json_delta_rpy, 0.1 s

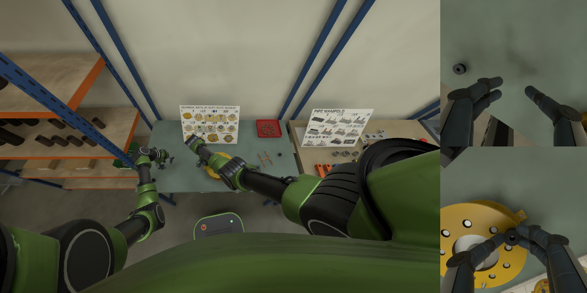R 503 2 904, 2 0 -100, 63 78 1, 16, tips 0 -21 143, 12 12 146, -12 13 146. L 542 265 919, 0 0 -100, 45 -89 0, 35, tips 0 26 145, 12 -25 147, -12 -26 147. Base. Head -11 60. Camera 100 -10 1828, 49 -9 -87, -19 -98 0

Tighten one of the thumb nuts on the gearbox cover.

{"right": {"rotation": {"roll": -0.2, "pitch": 0.0, "yaw": -12.9}, "grip": 0.01}}
